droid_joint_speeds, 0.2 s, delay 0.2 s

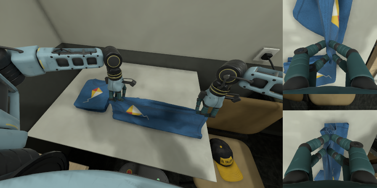R joints 106 54 -112 111 -78 83 53, 419 -217 912, -14 0 -99, -99 0 14, 1, tips 18 -7 131, 19 9 131, -19 0 129, -19 -16 129. L joints 103 50 -109 110 102 -83 56, 420 192 912, -14 0 -99, -99 0 14, 0, tips 18 3 131, 19 -13 130, -19 -5 132, -19 12 131. Torso joints 662. Base. Head 11 52. Camera 128 15 1356, 61 12 -78, 20 -98 0

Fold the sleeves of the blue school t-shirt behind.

[-0.24, -0.35, 0.00, -0.65, 0.20, 0.11, -0.32, 1.00, 0.000, 0.000, 0.000, 0.000, 0.000, 0.000, 0.000, 0.000, 0.000, 0.000, 0.000, 0.000, -0.20, -0.35, -0.05, -0.67, 0.23, -0.09, -0.35, 1.00, 0.000, 0.000, 0.000, 0.000, 0.000, 0.000, 0.000, 0.000, 0.000, 0.000, 0.000, 0.000, 0.002, 0.000, 0.000, 0.00, 0.00, 0.00]
